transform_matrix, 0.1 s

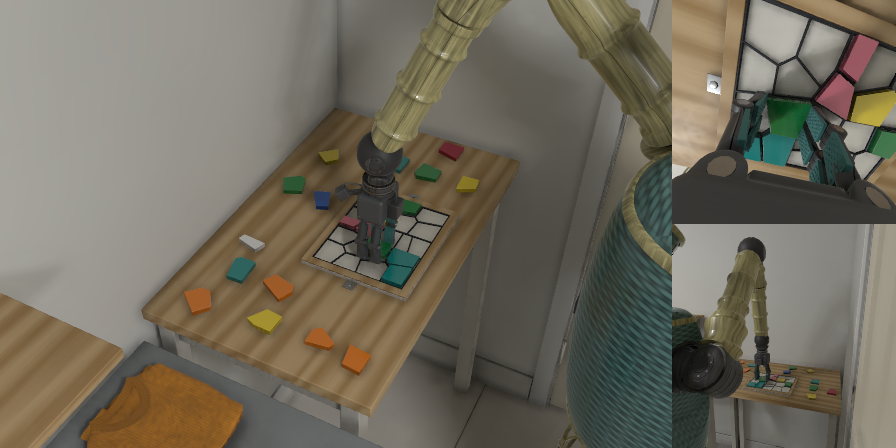R 636 -88 39, 1 0 -100, 9 -100 0, 53. Base. Camera 28 978 1173, 41 -63 -66, -84 -55 -1
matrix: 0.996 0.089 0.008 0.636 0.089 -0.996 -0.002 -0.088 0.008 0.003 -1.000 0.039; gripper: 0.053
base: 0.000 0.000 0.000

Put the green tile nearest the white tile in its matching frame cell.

matrix: 0.996 0.089 0.010 0.637 0.089 -0.996 0.000 -0.088 0.010 0.001 -1.000 0.032; gripper: 0.052
